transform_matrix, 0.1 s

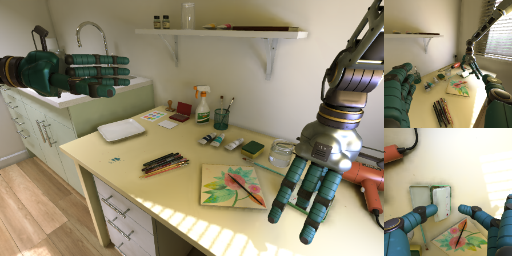R 753 -314 65, -1 0 -100, -99 15 1, 57, tips 0 -44 217, 37 163 208, 0 41 220, -37 164 206. L 551 245 356, 68 -72 -9, -73 -69 -1, 202, tips 0 120 232, 37 -117 234, 0 -117 234, -37 -117 234. Camera 211 -279 492, 73 52 -45, 58 -81 1
right matrix: -0.149 -0.989 -0.014 0.753 -0.989 0.149 -0.004 -0.314 0.006 0.013 -1.000 0.065; gripper: 0.057; thumb: 0.000 -0.044 0.217; index: 0.037 0.163 0.208; middle: 0.000 0.041 0.220; ring: -0.037 0.164 0.206
left matrix: 0.058 -0.727 0.684 0.551 -0.075 -0.686 -0.724 0.245 0.996 -0.009 -0.094 0.356; gripper: 0.202; thumb: 0.000 0.120 0.232; index: 0.037 -0.117 0.234; middle: 0.000 -0.117 0.234; ring: -0.037 -0.117 0.234

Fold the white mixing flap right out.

right matrix: -0.149 -0.989 -0.022 0.739 -0.989 0.149 -0.002 -0.313 0.006 0.021 -1.000 0.077; thumb: 0.000 -0.044 0.218; index: 0.037 0.165 0.207; middle: 0.000 0.042 0.220
left matrix: 0.058 -0.727 0.684 0.551 -0.076 -0.687 -0.723 0.245 0.995 -0.010 -0.095 0.357
